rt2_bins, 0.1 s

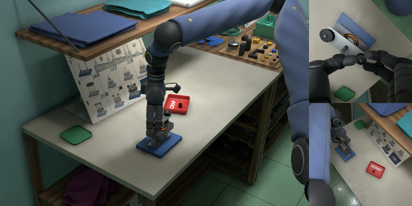R 518 -574 115, 1 0 -100, 5 100 0, 15, tips 0 -20 158, 15 17 160, -15 17 160. Base. Camera 592 629 904, -5 -86 -50, -100 4 3

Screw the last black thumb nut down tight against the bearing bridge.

0 128 128 128 128 128 128 255 128 119 133 128 135 132 128 135 132 128 128 128
